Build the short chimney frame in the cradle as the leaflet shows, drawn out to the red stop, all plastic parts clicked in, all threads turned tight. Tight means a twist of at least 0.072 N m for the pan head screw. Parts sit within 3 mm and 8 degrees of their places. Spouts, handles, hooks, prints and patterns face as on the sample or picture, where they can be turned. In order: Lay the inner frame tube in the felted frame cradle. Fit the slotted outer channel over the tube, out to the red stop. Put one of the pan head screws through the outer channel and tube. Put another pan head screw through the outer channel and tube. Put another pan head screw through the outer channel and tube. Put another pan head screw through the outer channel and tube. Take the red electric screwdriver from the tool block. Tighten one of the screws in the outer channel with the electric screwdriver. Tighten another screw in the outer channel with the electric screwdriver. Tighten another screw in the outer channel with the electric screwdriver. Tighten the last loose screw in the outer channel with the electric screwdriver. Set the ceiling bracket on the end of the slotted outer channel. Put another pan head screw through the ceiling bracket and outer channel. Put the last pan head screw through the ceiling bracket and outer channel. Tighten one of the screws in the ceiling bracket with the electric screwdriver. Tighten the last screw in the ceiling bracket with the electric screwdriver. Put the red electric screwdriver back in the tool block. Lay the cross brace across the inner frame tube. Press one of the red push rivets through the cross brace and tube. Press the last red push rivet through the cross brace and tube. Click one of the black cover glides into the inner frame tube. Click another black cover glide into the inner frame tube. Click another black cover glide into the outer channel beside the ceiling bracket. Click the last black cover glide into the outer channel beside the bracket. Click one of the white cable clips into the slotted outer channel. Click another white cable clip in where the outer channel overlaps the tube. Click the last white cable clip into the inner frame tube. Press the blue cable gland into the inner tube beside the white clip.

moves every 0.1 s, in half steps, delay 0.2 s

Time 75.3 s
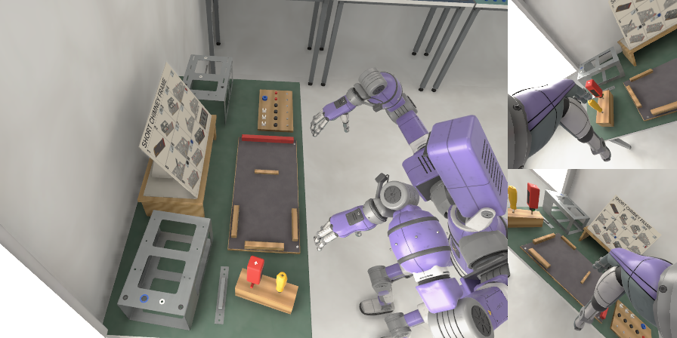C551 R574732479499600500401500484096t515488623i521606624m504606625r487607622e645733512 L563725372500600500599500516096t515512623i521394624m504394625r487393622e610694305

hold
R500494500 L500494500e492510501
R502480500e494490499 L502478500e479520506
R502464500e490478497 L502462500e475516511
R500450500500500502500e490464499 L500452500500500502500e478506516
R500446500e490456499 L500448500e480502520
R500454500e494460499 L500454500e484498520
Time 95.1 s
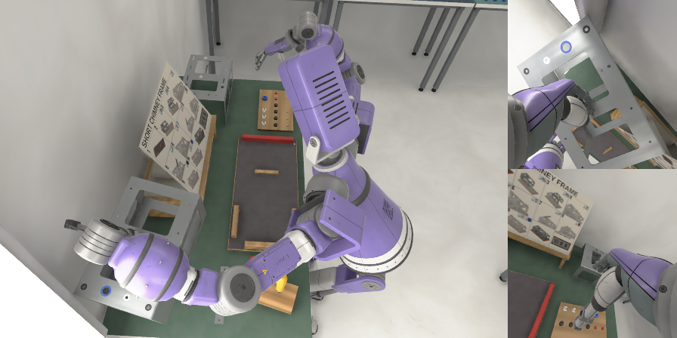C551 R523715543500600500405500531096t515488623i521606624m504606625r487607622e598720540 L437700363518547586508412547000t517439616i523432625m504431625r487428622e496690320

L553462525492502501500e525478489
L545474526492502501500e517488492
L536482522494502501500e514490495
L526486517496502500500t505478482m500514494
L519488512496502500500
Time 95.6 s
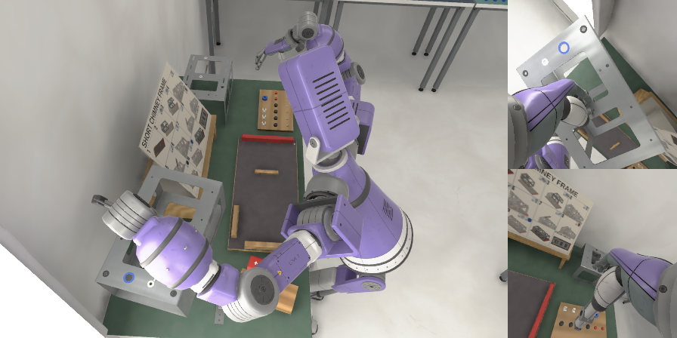C551 R523715543500600500405500531096t515488623i521606624m504606625r487607622e598720540 L451693368520552583508415552000t517439615i523431625m504431625r487428622e503685316

L511490507
hold
hold
hold
L502494500496500500500
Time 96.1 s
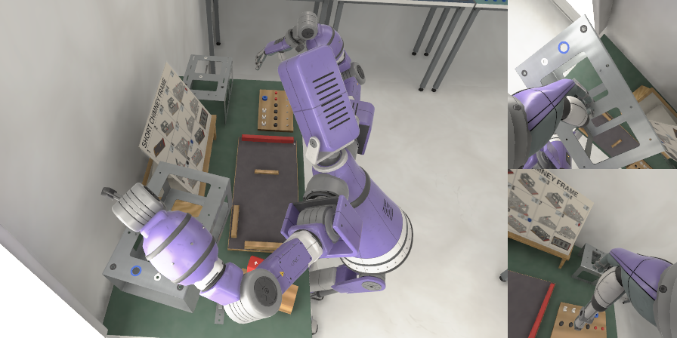C551 R523715543500600500405500531096t515488623i521606624m504606625r487607622e598720540 L453692370520552583508415552000t517439615i523432625m504431625r487428622e503685316

hold
B500499501
B500497502
B500494503
B500491504
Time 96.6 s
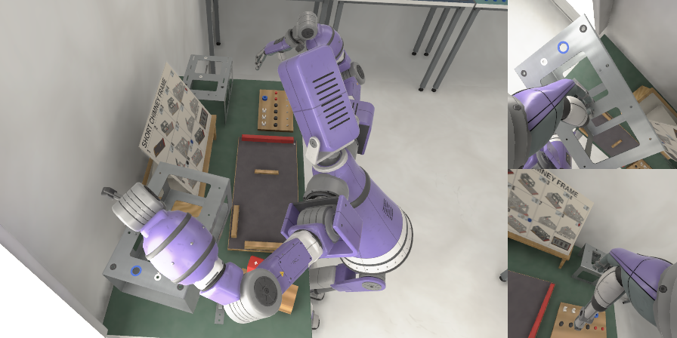C551 R523715543500600500405500531096t515488623i521606624m504606625r487607622e598720541 L453693370520553583508415552000t517439615i523432625m504431625r487428622e504685317

B500489506
B500487507
B500485508
B500482509
B501480511
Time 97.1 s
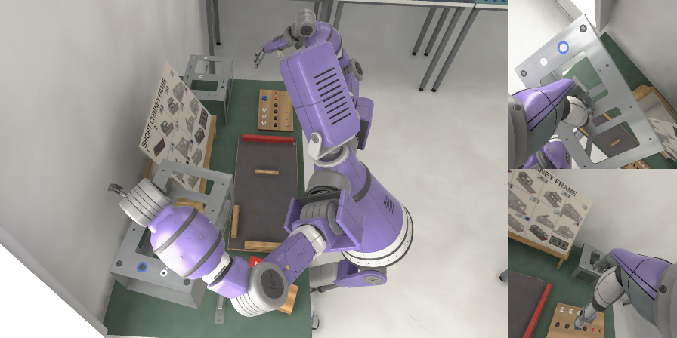C551 R522715548500600500404500528096t515488623i521606624m504606625r487607622e597720547 L457693374518553583507415552000t517439615i523432625m504431625r487428622e508685321

B501478512
B500476513
B500474514
B501472515
B501471516
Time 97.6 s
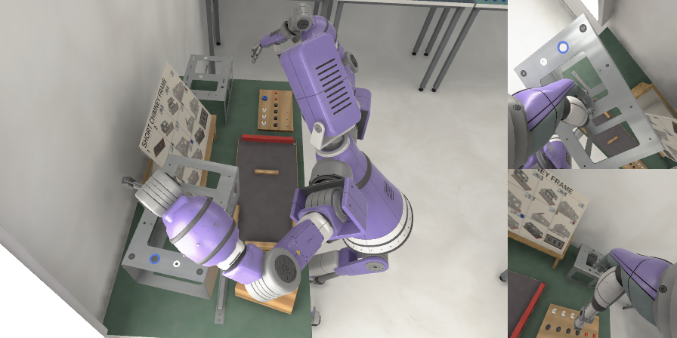C551 R519715557500600500403500524096t515488623i521606624m504606625r487607622e594720560 L462693380514553584505415553000t517439615i523432625m504431625r487428622e516685330

L500494502496500500500 B500470516
L502494498 B500467518
B501466518
B501465519
Lt504479483 B501464519
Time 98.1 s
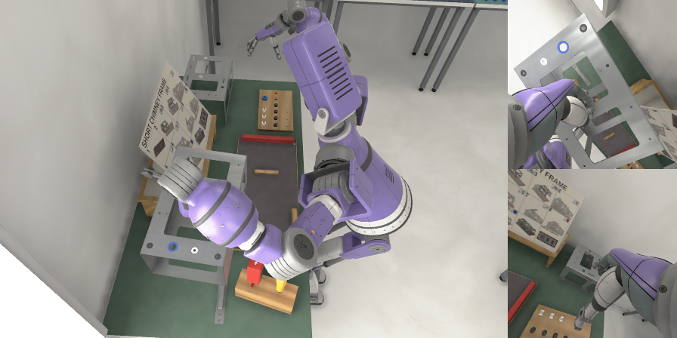C551 R515715569500600500402500517096t515488623i521606624m504606625r487607622e589720577 L470693389509553584501415553000t517439615i523432625m504431625r487428622e526685342

B501463520
B501462520
B501461521
B501461521
B501460522
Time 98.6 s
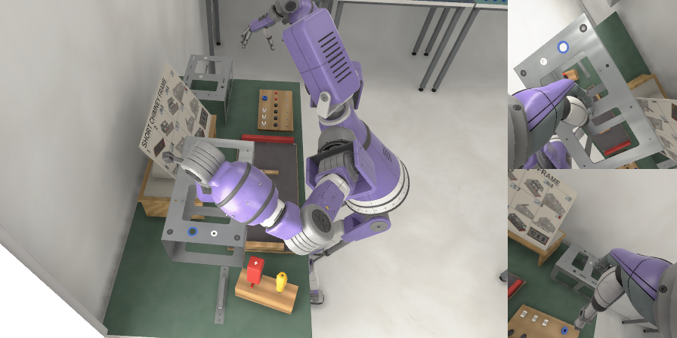C551 R508715584500600500400500510096t515488623i521606624m504606625r487607622e582720597 L477692400502553585497415553000t516439615i523432625m504431625r487428622e537685358

B501460522
B501461521
B501460521
B501460521
B501461521
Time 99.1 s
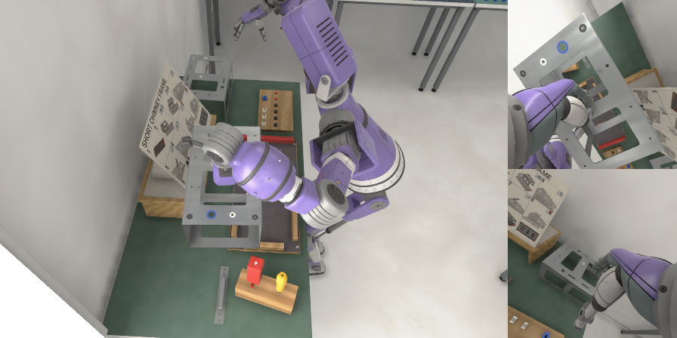C551 R500715598500600500400500502096t515488623i521606624m504606625r487607622e573720618 L484693413495553585493415553000t516439615i523432625m504431625r487428622e548685376

B501463520
B501463520
B501464520
B501464520
B501466518
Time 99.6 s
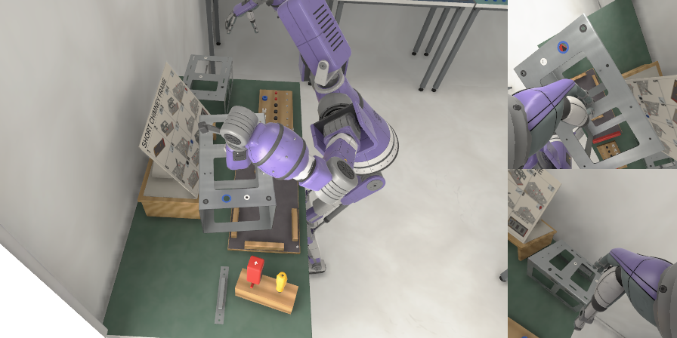C551 R491715612500600500400500494096t515488623i521606624m504606625r487607622e562720637 L490693425488553584489415552000t516439615i523432625m504431625r487428622e556685394

B501467517
B500469517
B500471516
B501472515
B501473514
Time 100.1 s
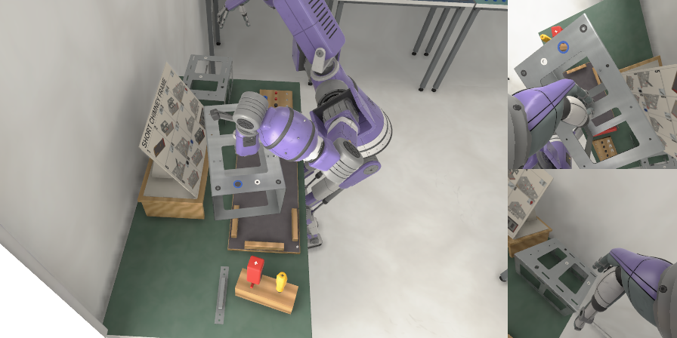C551 R483715623500600500401500487096t515488623i521606624m504606625r487607622e552720653 L494693437483553583485415551000t516439615i523432625m504431625r487428622e562685409

B500475513
B500478512
B500480511
B500482510
B500483509
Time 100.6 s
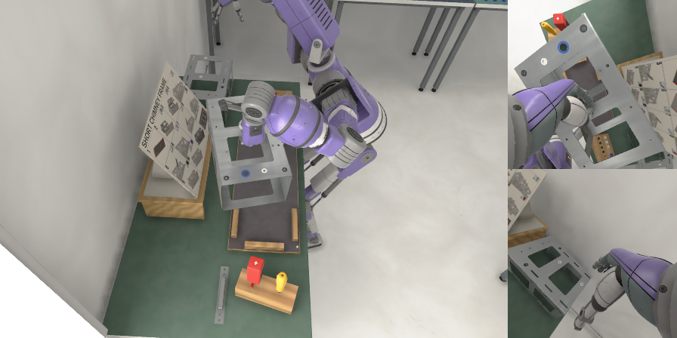C551 R477715630500600500402500482096t515488623i521606624m504606625r487607622e544720663 L497692445479553582483415550000t516439615i523432625m504431625r487428622e566685421

B501487507
B501489506
B500491505
L502494498 B500493504
Lt504480484
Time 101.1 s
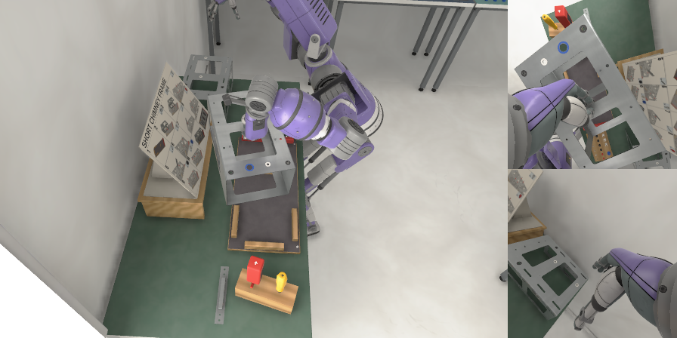C551 R473715634500600500402500480096t515488623i521606624m504606625r487607622e539720669 L498693450477553582481415550000t516439615i523432625m504431625r487428622e568685428

B500499501
hold
hold
hold
hold
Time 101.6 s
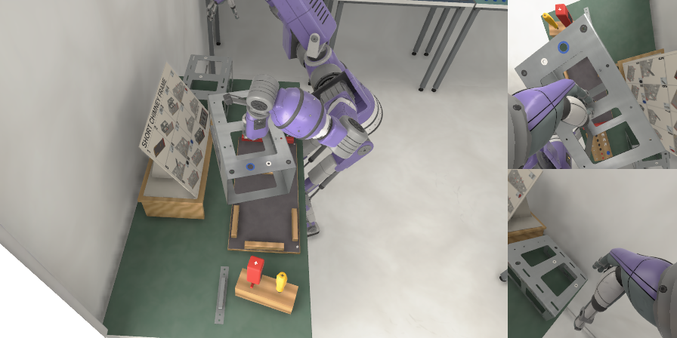C551 R472715634500600500402500479096t515488623i521606624m504606625r487607622e538720670 L498693450476553581481415550000t516439615i523432625m504431625r487428622e568685428

hold
hold
L508520501
L517548504496502498500e516546482
L522572504496504496500e520566478
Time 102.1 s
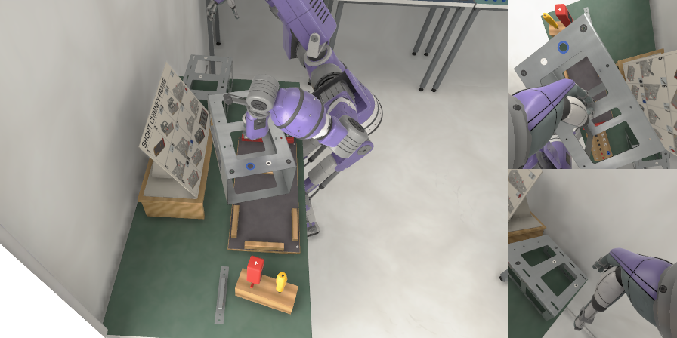C551 R472715635500600500402500479096t515488623i521606624m504606625r487607622e538720670 L499694450476553581481415550000t516439615i523432625m504431625r487428622e569686428

L527584505496504496500e528566481
L529590505494506497500e535562484
L531588505492508497500e541550490
L530584501494514497500t505477481e540536494
L532582499493518495500e536530498
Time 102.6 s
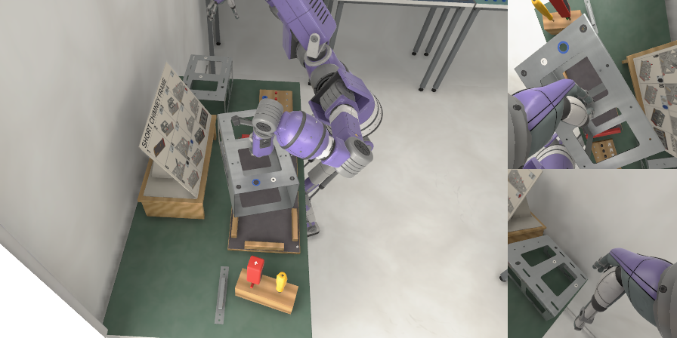C551 R472715635499600500402500479096t515488623i521606624m504606625r487607622e538720670 L506719452481556581483417553000t516439615i523432625m504431625r487428622e578704423

L532576497491522495500e530524499
L530568497491526495500e524518500
L528558497492524497500
L522550498492520497500
L516542498494516499500
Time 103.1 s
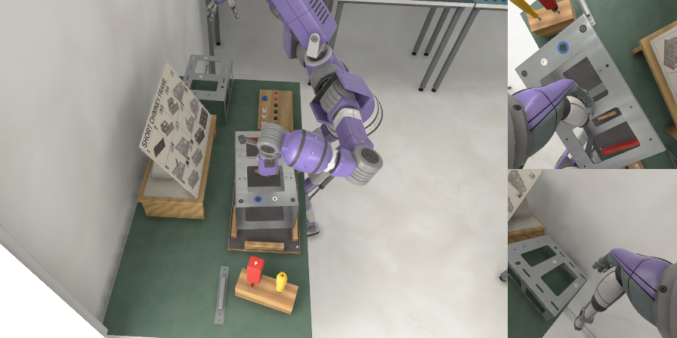C551 R472715635500600500402500479096t515488623i521606624m504606625r487607622e538720670 L514741452499559580492420559000t516439615i523432625m504431625r487428622e586710423

L512534499496510498500
L508524499496506498500
L504516500
L502504500
hold
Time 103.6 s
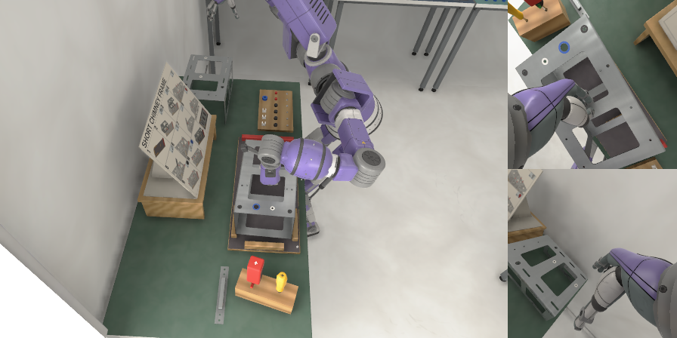C551 R472715635500600500402500479096t515488623i521606624m504606625r487607622e538720670 L517752452507560579497420561000t516439615i523431625m504431625r487428622e588712423

hold
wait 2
L500494498
L500494498496500500500
hold
hold
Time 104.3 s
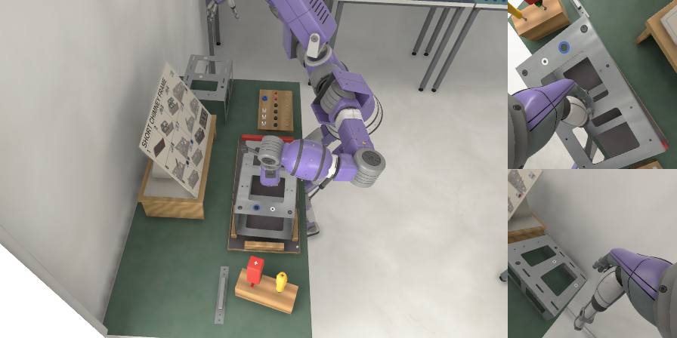C551 R472715635500600500402500479096t515488623i521606624m504606625r487607622e538720670 L517752451507560579497421561000t516439615i523431625m504431625r487428622e589713423

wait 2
L500498500494496503500
L500502498494492505500
L500504498494492505500
L500504498494494503500
L500506498
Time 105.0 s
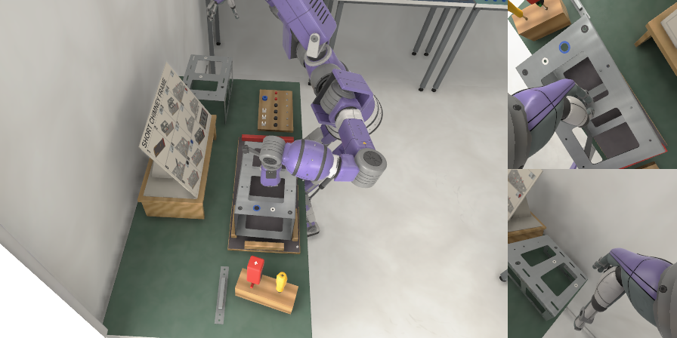C551 R472715635500600500402500479096t515488623i521606624m504606625r487607622e538720670 L517753451502561579497421561000t516439615i523432625m504431625r487428622e591713423

L500508498
L501504494
L501498490
L499494488
L499496488
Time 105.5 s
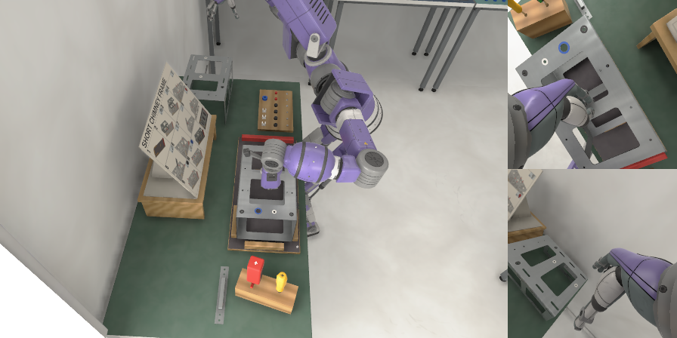C551 R472715635500600500402500479096t515488623i521606624m504606625r487607622e538720670 L517756451500562579496421562000t516439615i523431625m504431625r487428622e591714423

L499500494
L502504498
L502506498
L500508496
L500508496
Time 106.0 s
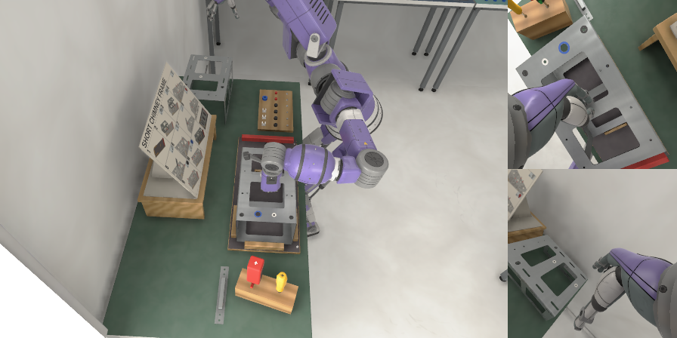C551 R472715635500600500402500479096t515488623i521606624m504606625r487607622e538720670 L517758449500562579496422562000t516439615i523431625m504431625r487428622e592714423

L502506496
L502500496
L501498494
hold
hold
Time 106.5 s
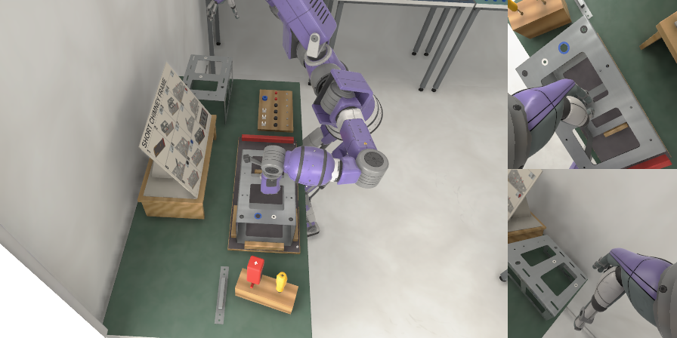C551 R472715635500600500402500479096t515488623i521606624m504606625r487607622e538720670 L517761449500562579496421562000t516439616i523432625m504431625r487428622e592714423

L500494498
hold
hold
hold
L500494498
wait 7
L500500500500500500500t505481485i497523492m500511495r501507498
Lt502492495i498509498m500504499r500503499
Lt500501500i501500500m500499500r500499500
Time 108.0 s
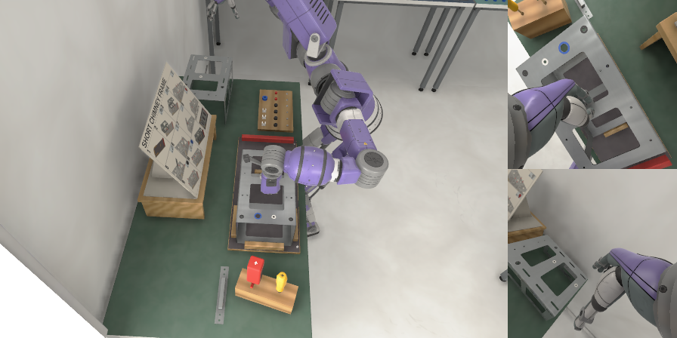C551 R472715635500600500402500479096t515488623i521606624m504606625r487607622e538720670 L517760449500562579496421562000t516439615i523432625m504431625r487428622e592714423

Li501499500r500499500
Lt500502501i501499500m500498500r500498500
Lt500503501i500499500m500498500r500498500
Lt500509503i500496500m500495500r500495500
Lt499532507i499489500m500490500r500491499
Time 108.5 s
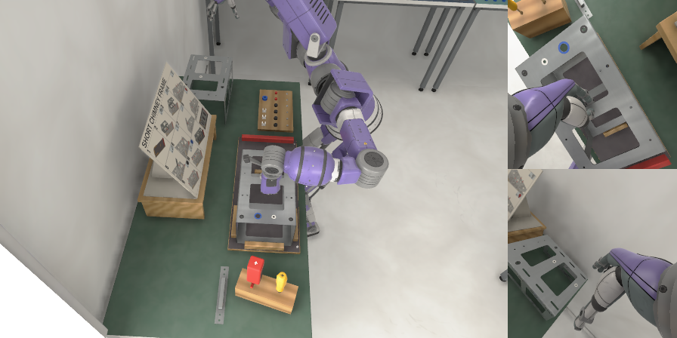C551 R472715635500600500402500479096t515488623i521606624m504606625r487607622e538720670 L517760449500562579496421562000t516441616i524428625m504428626r487425622e592714423

Lt499535507i498488500m500492500r500493499
Li498494500m500497500r500498499
Lt500514502i498501500m500502500r500502500
Li499505500m500504500r500504500
Li499505500m500504500r500504500
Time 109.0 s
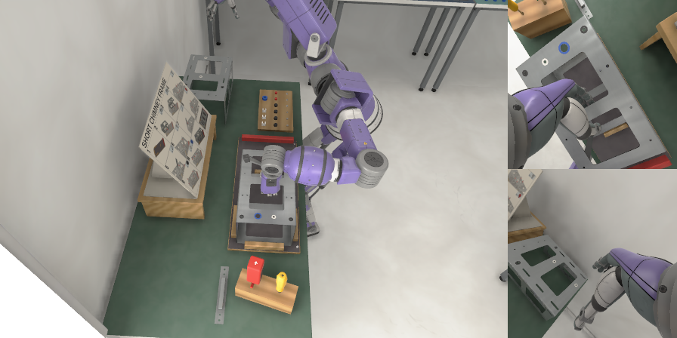C551 R472715635500600500402500479096t515488623i521606624m504606625r487607622e538720670 L517760449500562579496422562043t515476624i522417625m504420626r487418621e592714423

Lt500501500i500505500m500504500r500505500
Lt500501500i500505500
Li500503500
hold
hold
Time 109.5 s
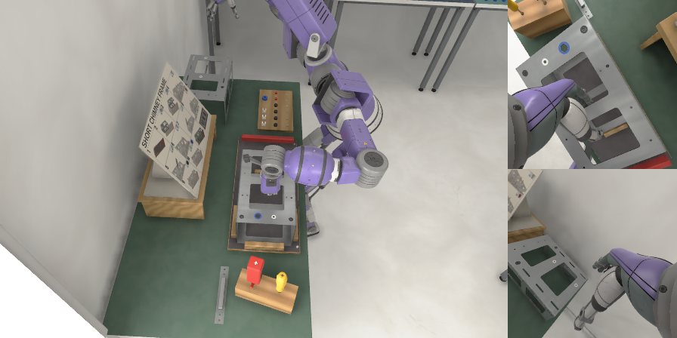C551 R472715635500600500402500479096t515488623i521606624m504606625r487607622e538720670 L517760449500562579496422562040t515480624i521425625m504426626r487425621e592714423

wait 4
R488516483502492496500t500505501i500495501m500495500r500495500 L499506490508504503500
R476536462503484490500t500510501i500490501m500489500r500489500 L500510482515508505500
R468550443505476485500t500511501i500488501m500488500r500488500 L500510482507510505500
R467556433505472485500t500513500i500488500m500488500r500488500 L501506486492508505500
R467558433505470485500t500512500i500489500m500488500r500488500 L501502492478504502500
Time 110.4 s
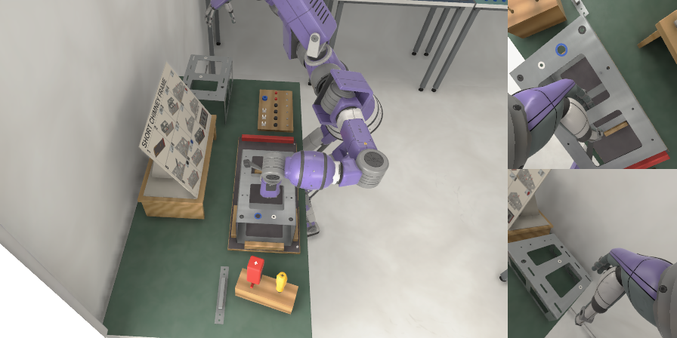C551 R468722627506600503405507468084t515497624i521596626m504597625r488597622e537714670 L517762446503557582501418557040t515481624i521425625m504426626r487425621e592715423

R467558435506470483500t500512500i500489500m500488500r500488500 L502498496470502501500
R470552439508470483500t500513500i500489500m500488500r500488500 L500490498474500501500
R474544446509470485500t500506500i500493500r500493500 L498480496480498502500
R479536456511470487500t501513499i500494500m500497500r500495500 L500470496490500501500
R484528463511470487500t500499500i500498500m500498500r500498500 L500462498
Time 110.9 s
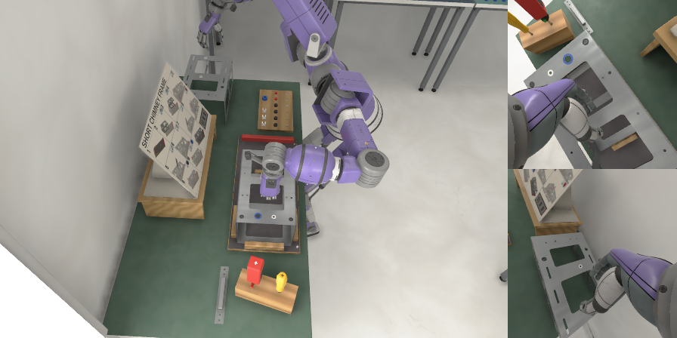C551 R461736611520597514421525445049t515515624i521579626m504579625r488579622e528691663 L517761444503574568504432574040t515481624i521425625m504426626r487425621e592714423

R489522469511470487500t500503500i500496500m500496500r500496500 L500462496
R491518475513470487500t500513498i500490499m500494499r500497500 L500466496
R494514477513470489500t502532491i500481495m500490497 L500480498
R494512477513470491500t500503500i500498500m500498500 L500492500
R494512477513468491500t499488502i500508501m500502501
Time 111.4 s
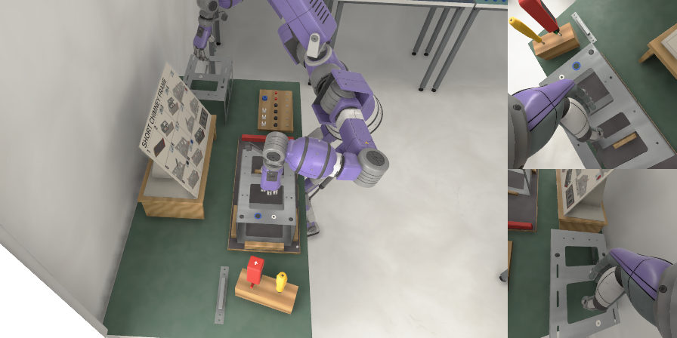C551 R458742604526591533443542429023t516532622i521567624m504572624r488575622e515681651 L517752443503574567504433574040t515481624i521425625m504426626r487425621e591713423

R493510475515468490500
R491510473515468492500
R491510471516468494500m500501500
R491512471514470495500
R493514471514468495500
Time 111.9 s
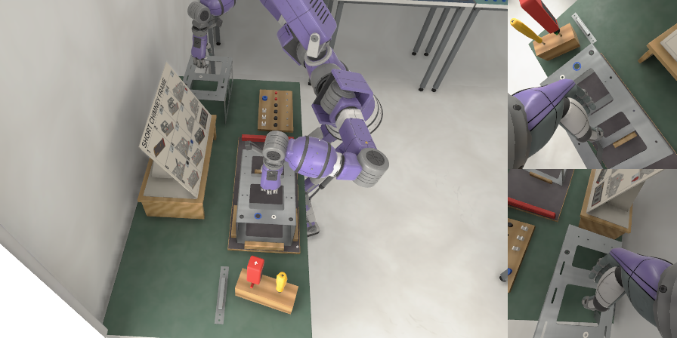C551 R455744597520583552470556423039t515520624i521574625m504574625r488575622e505677638 L517752443503574567504433574040t515481624i521425625m504426626r487425621e591713423

R493518473516468496500e468510461
R494524477514474499500e471520473
R496530482508482499500e474528485
R497532490504488500500e481530496
R500522496e490520499
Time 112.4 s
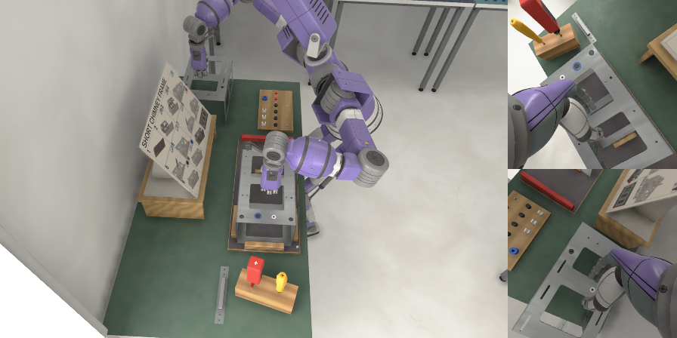C551 R453750591507575566492566425039t515520624i521574625m504574625r488575622e497681629 L517752443503574567504433574040t515481624i521425625m504426626r487425621e591713423

Re496508500
R500498500
hold
hold
hold
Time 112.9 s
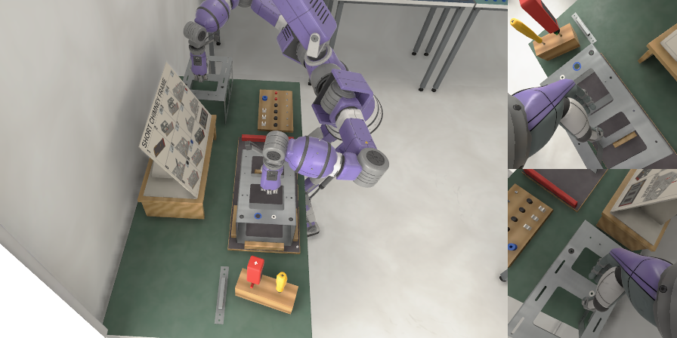C551 R453753590505575566494567426039t515520624i521574625m504574625r488575622e496683629 L517752443503574567504433574040t515481624i521425625m504426626r487425621e591713423

R500516500502500500500
R498532500
R498538502500498500500
R500534504
R501530506504500500500
R501526506510500499500e489518493
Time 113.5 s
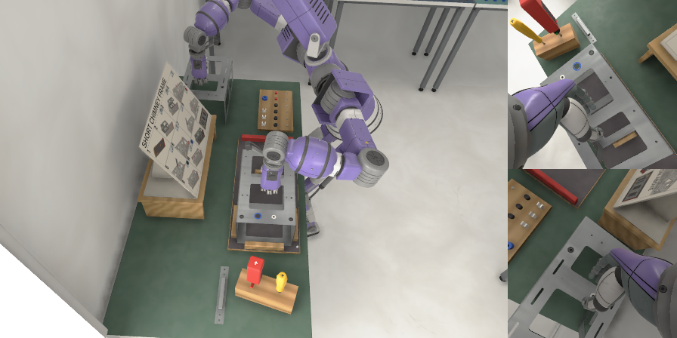C551 R452759591505574567494567426039t515520624i521574625m504574625r488575622e494686629 L517752443503574567504433574040t515481624i521425625m504426626r487425621e591713423

R501516506518500498500e484520484
R501506506526500499500e481516474
R501500508532500499500e481514468 L500500500
R501500512534500497500e480516466
R502500520532500497500e483522476
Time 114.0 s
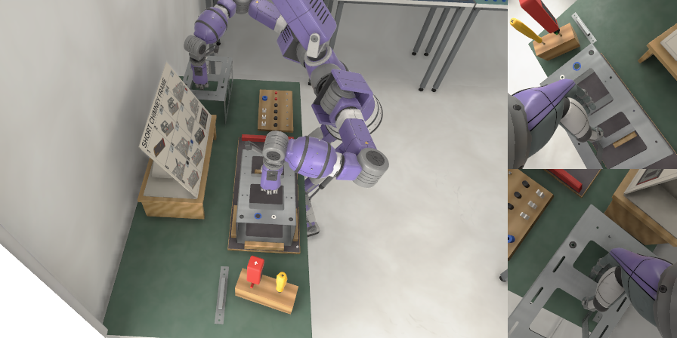C551 R453763593506562578495578438039t515520624i521574625m504574625r488575622e490690624 L517752443503574567504433574040t515481624i521425625m504426626r487425621e591713423

R503498526526500499500e491518491
R503498526520500500500e494516497
R502498520514500499500e496512498
R501500510508500499500e498508500
Ri500499500
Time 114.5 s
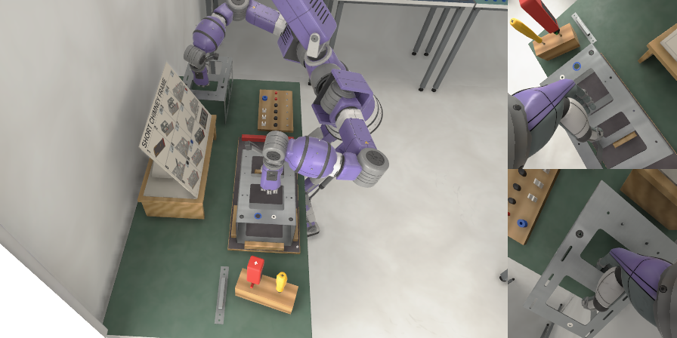C551 R453762599507541591496591459040t515520624i521575625m504574625r488575622e487695621 L517752443503574567504433574040t515481624i521425625m504426626r487425621e591713423

hold
Ri500498500
Rt500502500i500500501m500497500r500497500
Rt500505500i500501500m500495500r500495500
Rr500495500
Rt500504500m500498500r500499500
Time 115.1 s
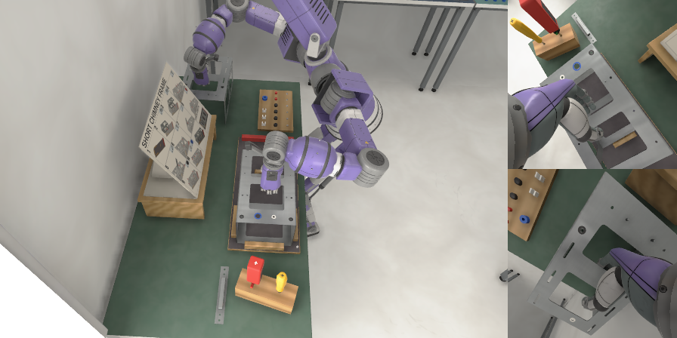C551 R453762600507539592497592461037t515521624i521576626m504572625r488573622e487695621 L517752443503574567504433574040t515481624i521425625m504426626r487425621e591713423

Rt500503500m500501500
Rt500503500r500500499
Rt500503500
Rt500503500
Rt500503500
Rt500503500r500500501
Rt500503500r500500501
Rt500503500r500499500
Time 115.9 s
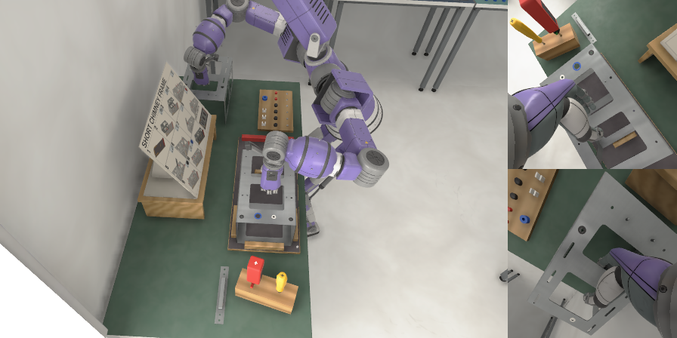C551 R453762600507539592497592461029t515530624i521576625m504573626r487574622e487695621 L517752443503574567504433574040t515481624i521425625m504426626r487425621e591713423

Rr500500499
Rt500502500
Rt500502500
Rt500502500
Rt500502500
Rt500502500
Rt500502500
Rt500502500
Rt500502500
Rt500502500
Rt499502500
Rt499502500
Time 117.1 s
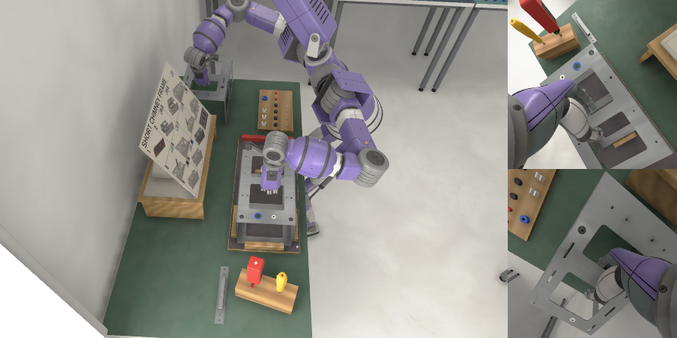C551 R453762600507539592497592461022t516537624i521576625m504573626r487574621e487695621 L517752443503574567504433574040t515481624i521425625m504426626r487425621e591713423

Rt500502500
Rt500502500
Rt500502500
Rt500502500
Rt500502500
Rt500502500
Rt500503498i500497499m500498499
Rt502518491i500488498m500493498r500497500
Rt505533480i499478495m500488496r500495499
